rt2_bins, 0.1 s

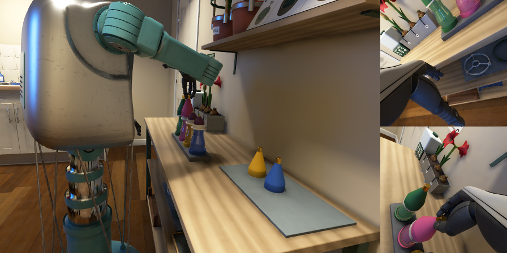R 525 62 257, 0 0 -100, 97 24 0, 10, tips 15 32 124, 21 58 126, 4 58 125. L 311 302 17, 0 0 -100, -100 0 0, 96, tips 15 12 123, 21 -106 124, 4 -106 125. Base. Camera -186 -795 368, 63 74 -24, 77 -64 5

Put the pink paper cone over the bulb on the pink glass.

0 128 128 125 128 128 128 255 128 128 128 128 128 128 128 128 128 128 128 128 128 128 128 0 128 128 128 128 128 128 128 128 128 128 128 128
